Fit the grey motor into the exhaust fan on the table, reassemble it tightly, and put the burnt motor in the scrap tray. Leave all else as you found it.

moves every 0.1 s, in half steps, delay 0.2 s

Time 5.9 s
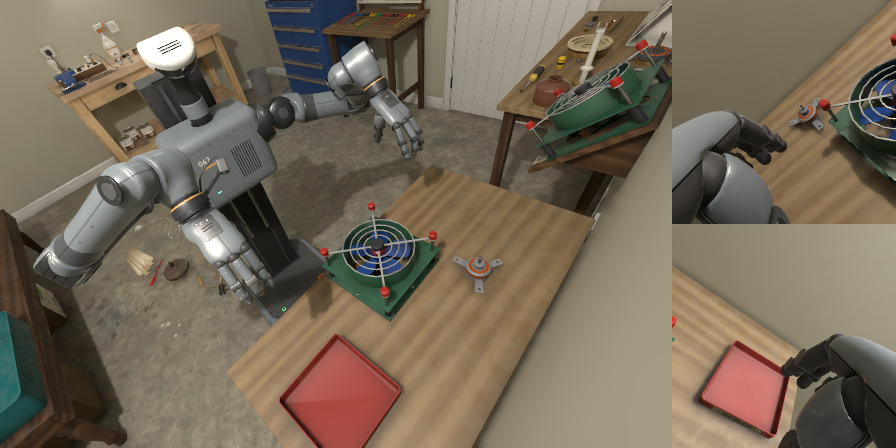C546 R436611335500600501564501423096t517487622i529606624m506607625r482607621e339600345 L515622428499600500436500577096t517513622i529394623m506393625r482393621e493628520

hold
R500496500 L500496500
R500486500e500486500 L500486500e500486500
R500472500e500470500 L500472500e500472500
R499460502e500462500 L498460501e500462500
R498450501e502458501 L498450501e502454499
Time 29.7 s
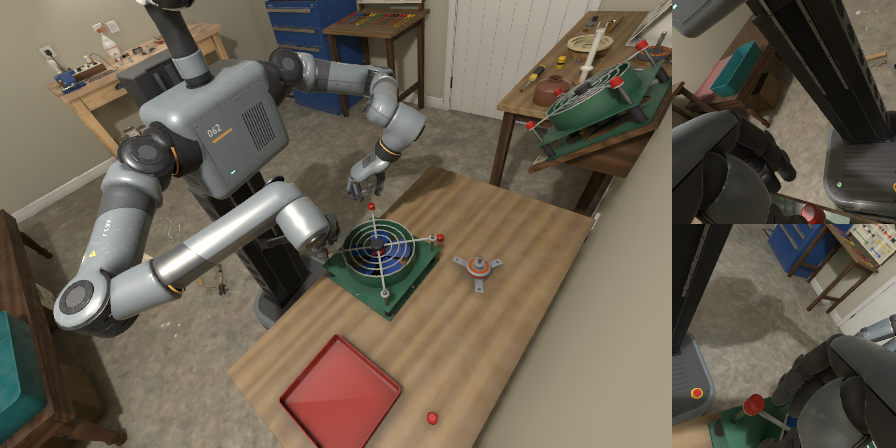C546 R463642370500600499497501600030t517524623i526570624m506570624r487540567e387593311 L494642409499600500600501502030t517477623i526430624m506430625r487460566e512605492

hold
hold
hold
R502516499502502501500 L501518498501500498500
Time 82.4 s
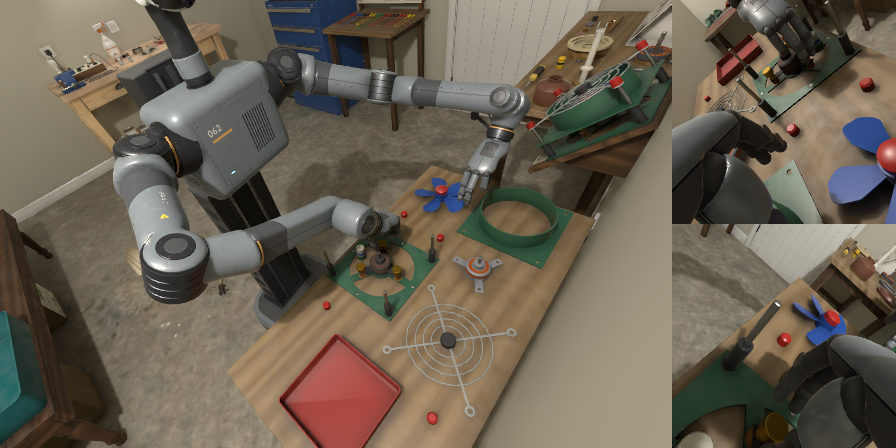C546 R499669389499600500563500578038t517519624i526574624m506574624r487540566e421584319 L568660417500600500569500572096t517513622i529394623m506393625r487460567e515604480

R535506516
R529502521
R518500530t501506499
R504498537t502508499 L499500502
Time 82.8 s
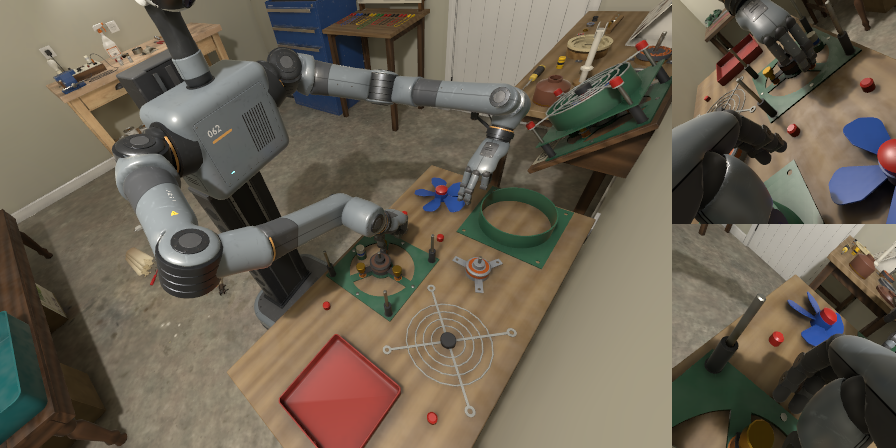C546 R505670390499600500563501578044t516514624i526574624m506574624r487540566e425585322 L568660417500600500569500572096t517513622i529394623m506393625r487460567e515604480

R485498535t504510499
R469498528t507509500
R461500512t509503500
R464502489t507498501
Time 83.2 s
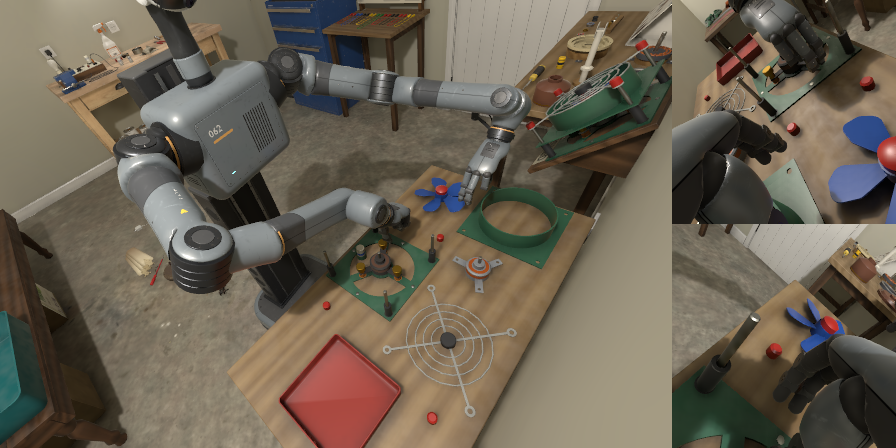C546 R506670396500600500562500578034t512524622i526574624m506574624r487540566e428587324 L569660417500600500569500572096t517513622i529394623m506393625r487460567e515604480

R477502472t503496501 L497498495
R491502466t500494501e485484487
R507500469t498494501
R521500473t495493501
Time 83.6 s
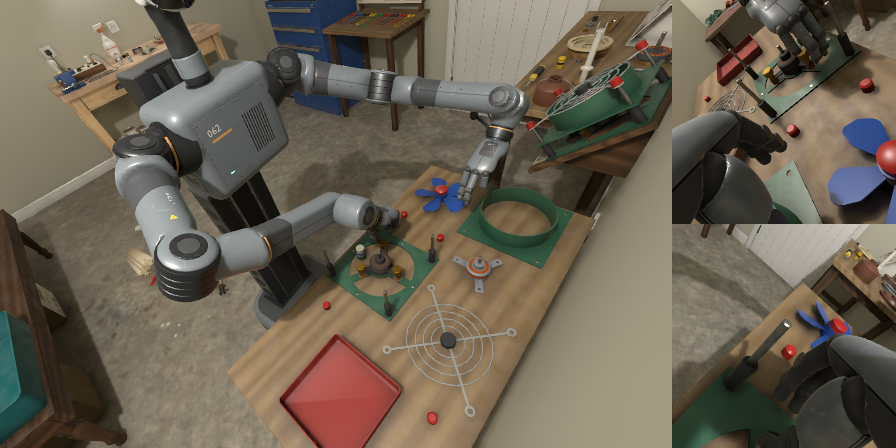C546 R499670394499600500563500578032t522525623i526574624m506574624r487540566e423587321 L568659417500600500569500572096t517513622i529394623m506393625r487460567e515604480

R532500484t494495501
R536498504t493500500 L502502501
R531496522t495503500
R520496533t497506499
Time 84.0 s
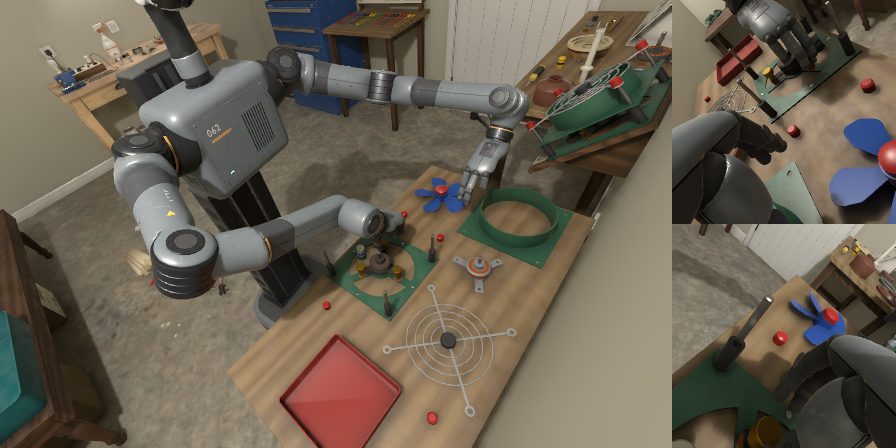C546 R503670390499600500563500578043t519514624i526574624m506574624r487540566e424585321 L568659417500600500569500572096t517513622i529394623m506393625r487460567e515604480

R500498535t500507499
R484498535t503508499
R470500525t507506500
R460502509t509502501 L498498501
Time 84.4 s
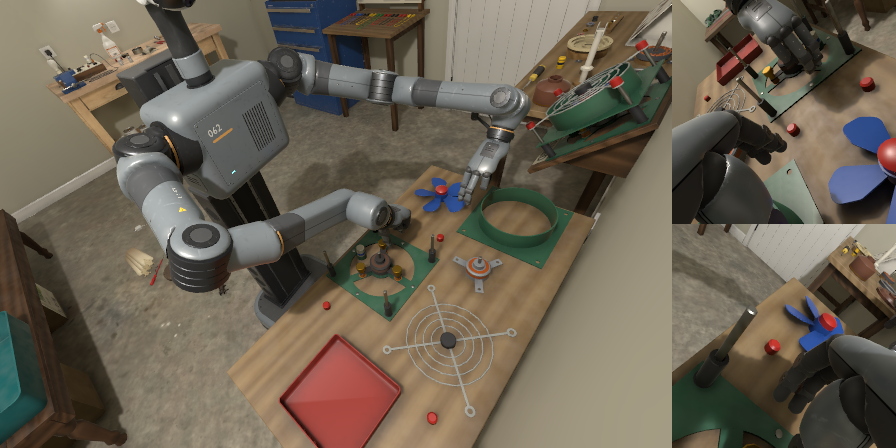C546 R507670395500600500563500578039t509518623i526574624m506574624r487540566e428586324 L568660417500600500569500572096t517513622i529394623m506393625r487460567e515604480

R464502489t509497501
R475502472t506493502 L499498498
R487498459t502491501e477480481 L499500496
R495496453t498490501e482476484
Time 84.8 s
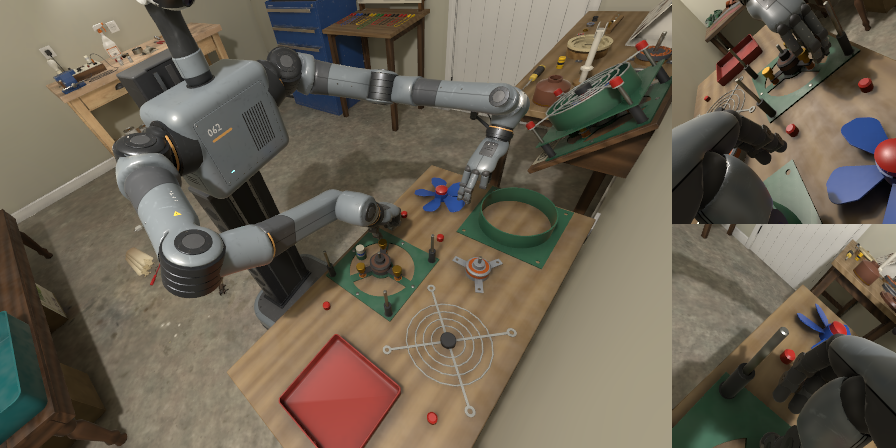C546 R500670396500600500562500578030t520527622i526574624m506574624r487540566e425587322 L568660418500600500569500573096t517513622i529394623m506393625r487460567e515604480

R501494467t496493501e488484490
Rt497498500e497492497
R501498502t497501500 L501498504
hold
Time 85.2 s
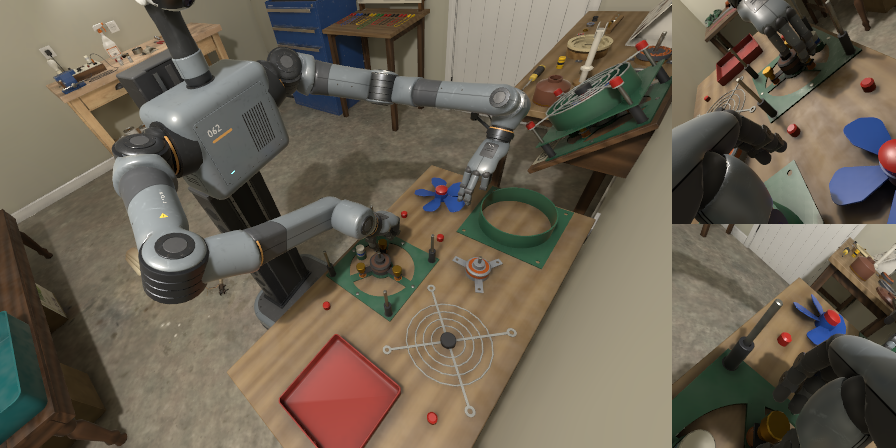C546 R499669388499600500563500578040t519517624i526574624m506574624r487540566e421583319 L568660417500600500569500572096t517513622i529394623m506393625r487460567e515604480

R500500500t499502500 L500500500
hold
hold
R498500499
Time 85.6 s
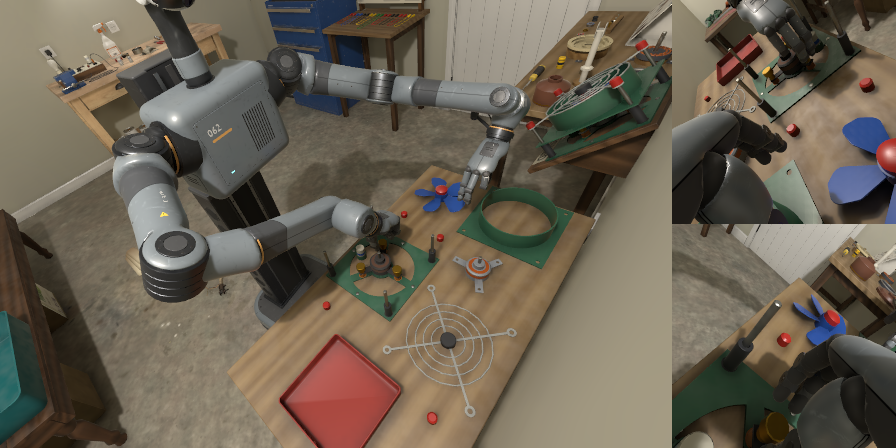C546 R499669389499600500563500578038t517519624i526574624m506574624r487540566e421583319 L568660417500600500569500572096t517513622i529394623m506393625r487460567e515604480

hold
R500502500
hold
R500500500
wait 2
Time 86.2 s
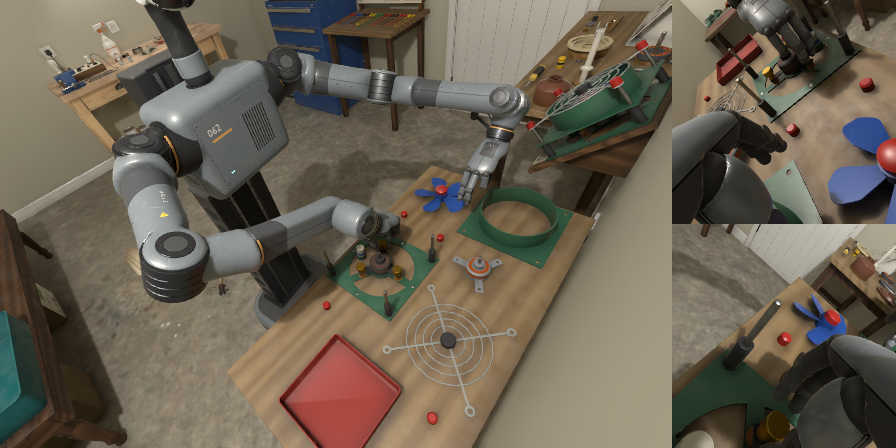C546 R499669389499600500563500578038t517520624i526574624m506574624r487540566e421583319 L568660417500600500569500572096t517513622i529394623m506393625r487460567e515604480

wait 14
R511502505
R522506511
R526504512
R529500508
R527498516
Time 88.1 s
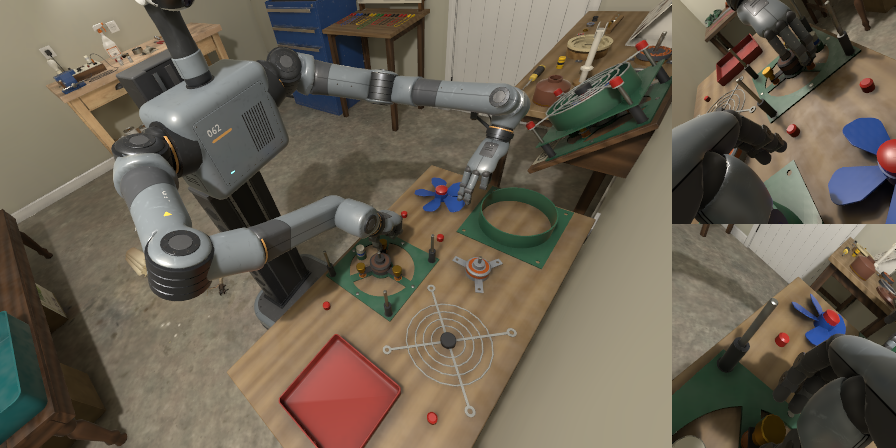C546 R501670390499600500563500578039t517518624i526574624m506574624r487540566e423584320 L568660417500600500569500572096t517513622i529394623m506393625r487460567e515604480

R517498526t501507499
R503500534t502508499
R489500536t504509499
R475500528t507508499
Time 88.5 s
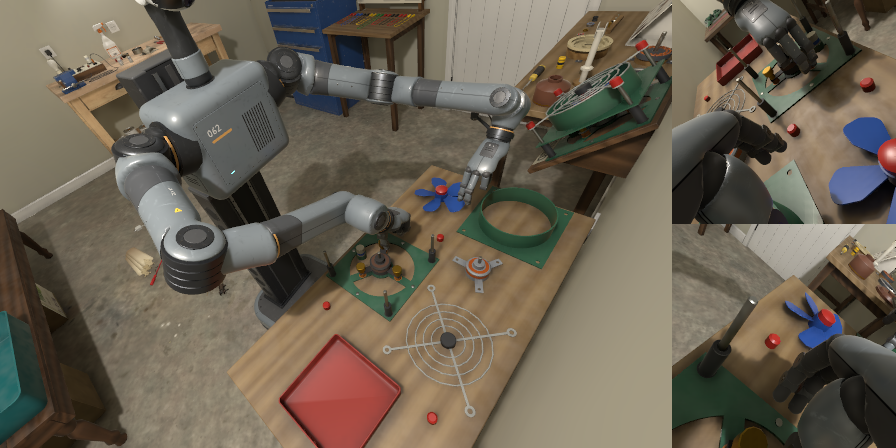C546 R507670392499600500563501578043t513514624i526574624m506574624r487540566e427585323 L568660417500600500569500572096t517513622i529394623m506393625r487460567e515604480

R463500514t509504500e484504489
R462500495t507498501e478496483
R471502477t504496501 L497498497
R486502469t501494501
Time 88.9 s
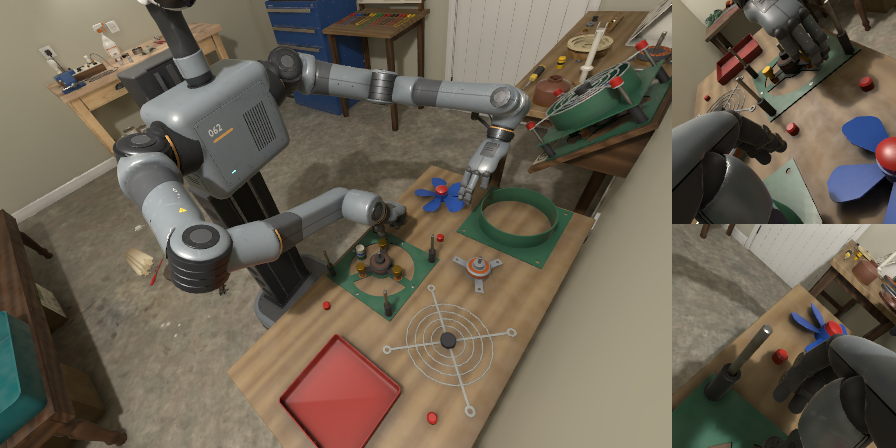C546 R502670398500600500562500578031t518527622i526574624m506574624r487540566e426586322 L568660418500600500569500573096t517513622i529394623m506393625r487460567e515604480

R497502468t499493501
R501496469t496493501
R500492473t495495501
R496494484t496498500
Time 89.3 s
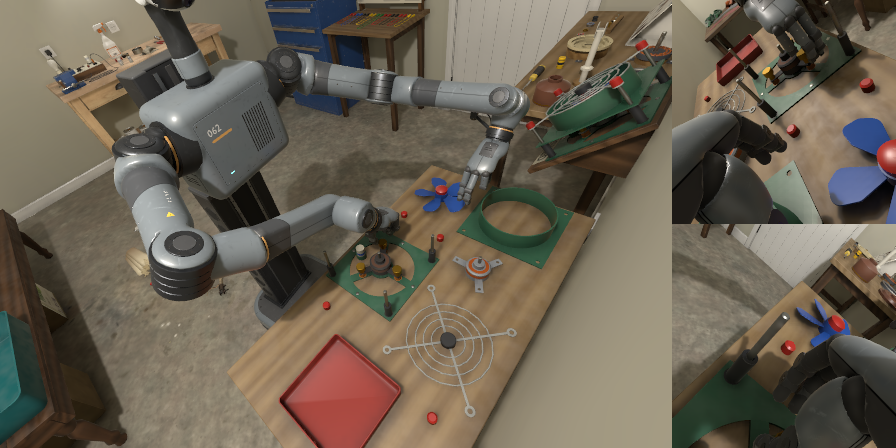C546 R499670391499600500563500578037t522521623i526574624m506574624r487540566e422584320 L568660417500600500569500572096t517513622i529394623m506393625r487460567e515604480

Rt498501500 L499500502
hold
hold
hold
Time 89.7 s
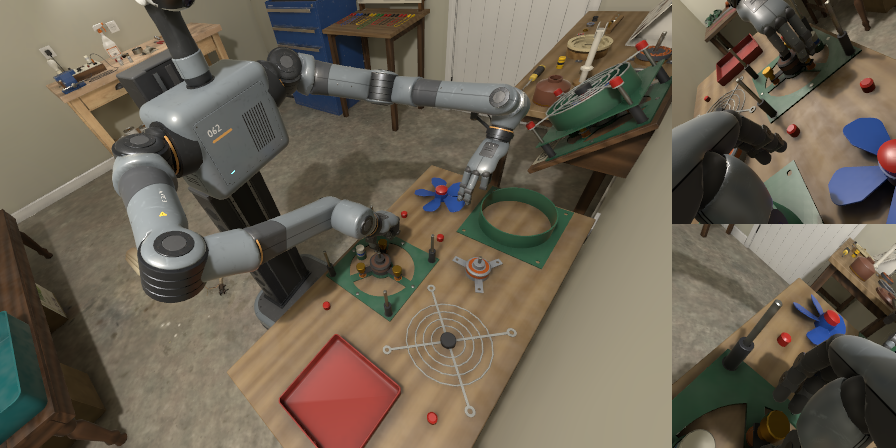C546 R499669388500600500563500578039t517518624i526574624m506574624r487540566e421582319 L568660417500600500569500572096t517513622i529394623m506393625r487460567e515604480

hold
R500500500
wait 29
R491500516
R485500529
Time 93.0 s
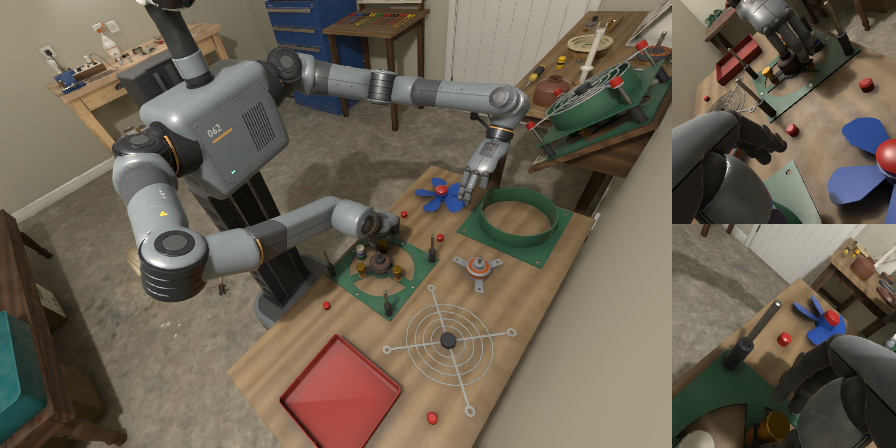C546 R499669388499600500563500578038t517519624i526574624m506574624r487540566e421582319 L568660417500600500569500572096t517513622i529394623m506393625r487460567e515604480

R499504533
R515506527
R514504502
R506500479
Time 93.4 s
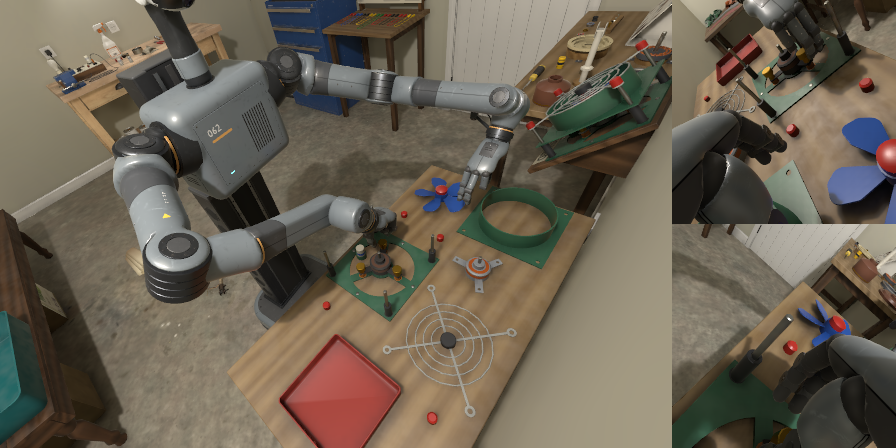C546 R498669393499600500563500578038t517519624i526574624m506574624r487540566e422585320 L568660417500600500569500572096t517513622i529394623m506393625r487460567e515604480

R513500470
R524498474t496501499 L501500498
R532498491e518486509
R530498503t497504499
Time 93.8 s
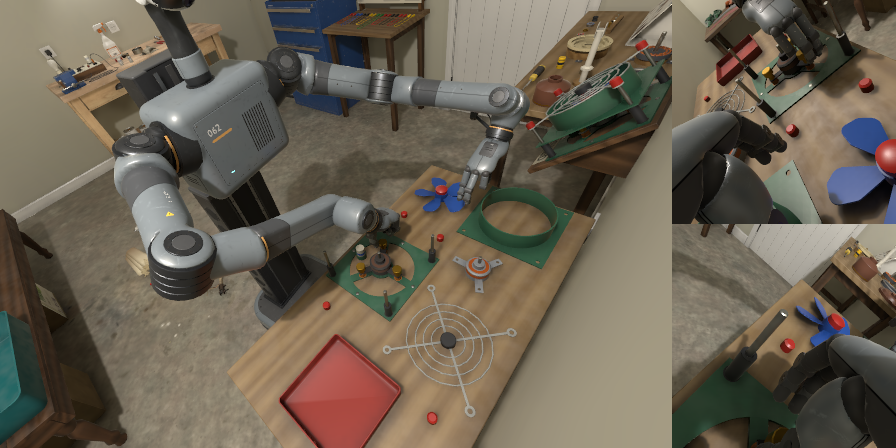C546 R500670391499600500563501578040t519517624i526574624m506574624r487540566e423584321 L568660417500600500569500572096t517513622i529394623m506393625r487460567e515604480

R512494493t499506500
R489492482t500506500
R468494487t501503500
R463498499t501499500
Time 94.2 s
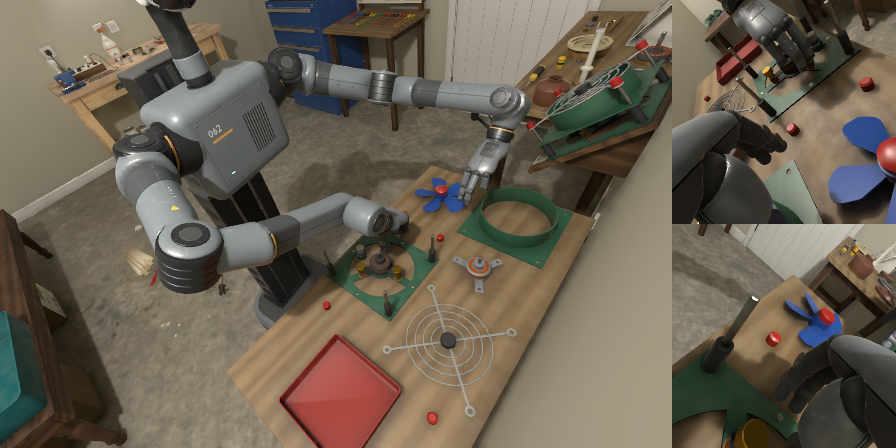C546 R505669389499600500563500578039t515519623i526574624m506574624r487540566e426582322 L569660417500600500569500572096t517513622i529394623m506393625r487460567e515604480

R478500504
R493500502t501498500 L500500500
R499500502500500500500
hold
